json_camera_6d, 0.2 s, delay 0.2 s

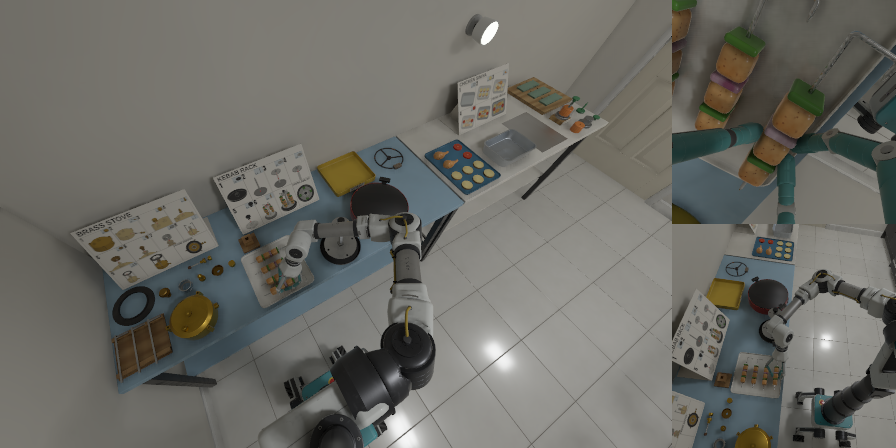R -218 265 1116, -31 66 69, 52 72 -46, 19, tips 0 -26 199, 7 8 197, -9 7 197. Base. Camera 1131, 0 -53 -85
{"arm": {"position": [-0.218, 0.265, 1.116], "rotation": [0.799, -0.212, 0.563, 0.516, 0.723, -0.459], "gripper": 0.019, "thumb": [0.000, -0.026, 0.199], "index": [0.007, 0.008, 0.197], "middle": [-0.009, 0.007, 0.197]}, "base": [0.000, 0.000, 0.000]}

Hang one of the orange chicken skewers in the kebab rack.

{"arm": {"position": [-0.219, 0.253, 1.098], "rotation": [0.799, -0.213, 0.563, 0.517, 0.723, -0.459], "gripper": 0.004, "thumb": [0.000, -0.006, 0.194], "index": [0.006, -0.008, 0.194], "middle": [-0.012, -0.006, 0.195]}, "base": [0.000, 0.000, 0.000]}
